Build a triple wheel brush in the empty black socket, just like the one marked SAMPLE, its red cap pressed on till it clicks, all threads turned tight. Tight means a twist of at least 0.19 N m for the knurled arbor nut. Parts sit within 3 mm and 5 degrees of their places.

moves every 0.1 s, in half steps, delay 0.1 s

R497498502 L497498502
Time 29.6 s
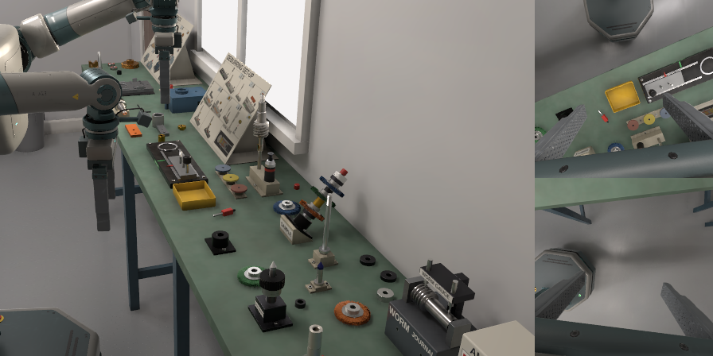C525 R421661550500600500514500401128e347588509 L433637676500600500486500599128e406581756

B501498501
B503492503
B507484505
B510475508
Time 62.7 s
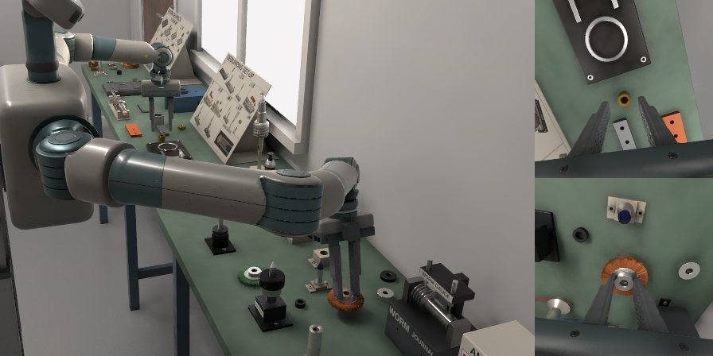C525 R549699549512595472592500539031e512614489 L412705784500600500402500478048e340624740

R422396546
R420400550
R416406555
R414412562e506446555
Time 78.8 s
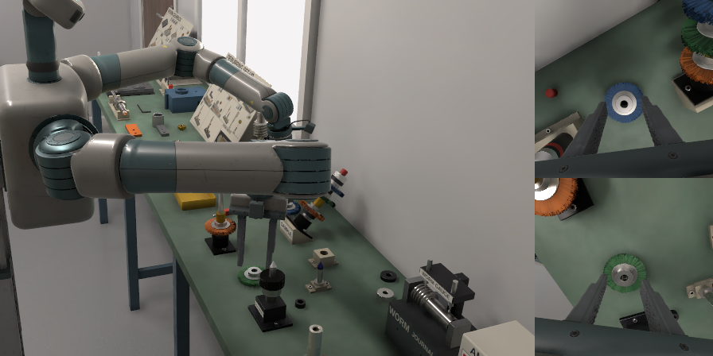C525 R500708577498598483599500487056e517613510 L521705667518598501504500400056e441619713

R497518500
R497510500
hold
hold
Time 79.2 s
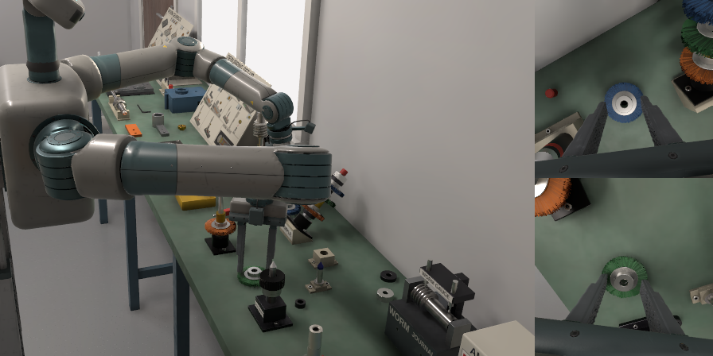C525 R500711577498598483599500487056e517615510 L521705667518598501504500400056e441619713

R497500500500498500460
R497498500500498500460
R497498500500500500460
hold
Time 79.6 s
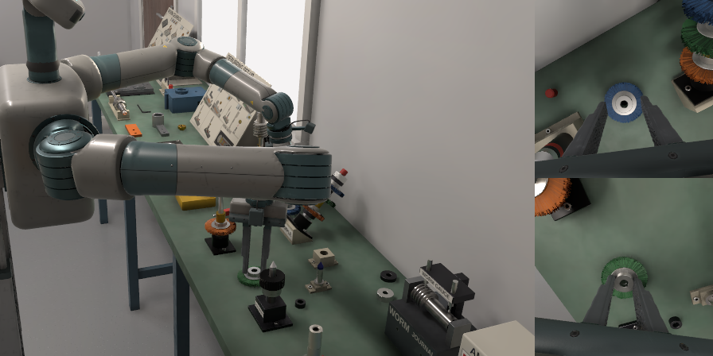C525 R500711577498598483599500487031e517615510 L521705667518598501504500400056e441619713

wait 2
R496476505
R491452512
R484418522
R478394527
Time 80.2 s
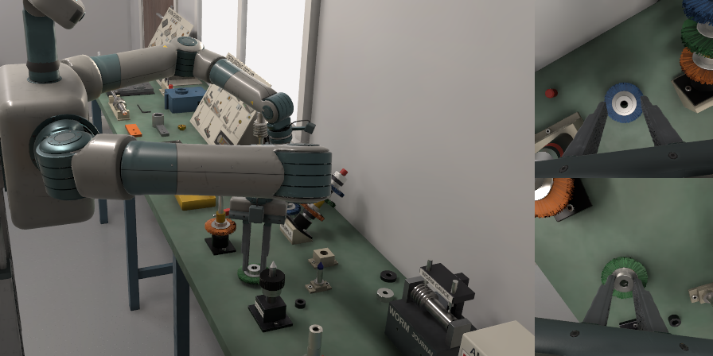C525 R499705578498599483599500487031e517611511 L522705667518598501504500400056e441619713

R475378534e490424527
R472372536e488422531 Le504496495
R470374540e485418536
R466374545
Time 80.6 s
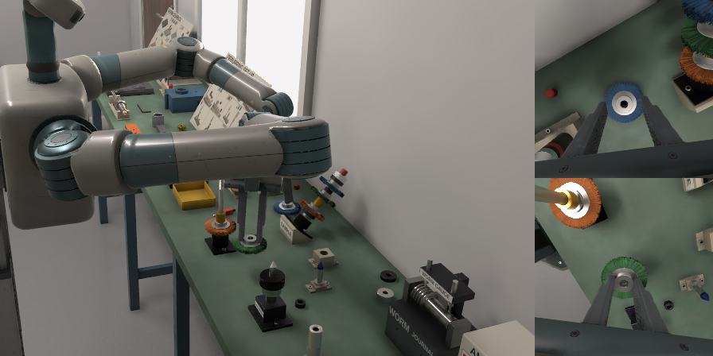C525 R495684584498599483599500487031e515597516 L521705667518598501504500400056e441618713

R463380550
R458384557
R450400567
R446418575
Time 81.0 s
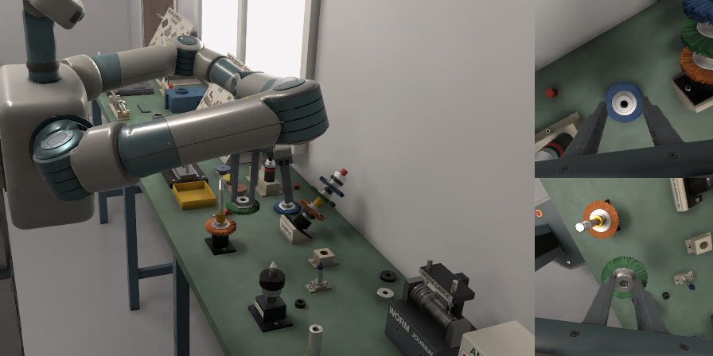C525 R488664594498598483599500487031e512585525 L521705667518598501504500400056e441618713

R442450583e480464593
R443480580e482480596
R452504569e487496582
R463514550e493506560
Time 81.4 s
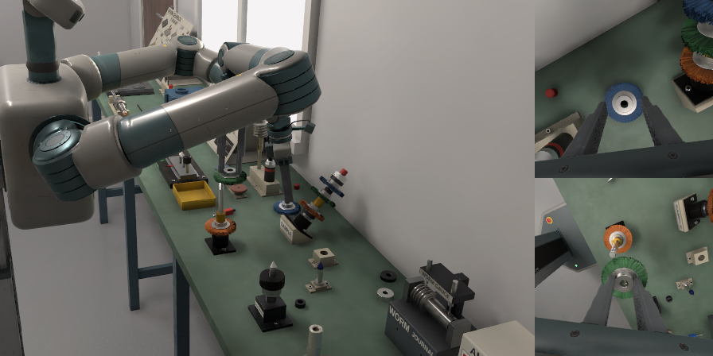C525 R479659608498598482599500487031e509580541 L521705667518598501504500400056e441618713

R478514527
R490506510
hold
hold
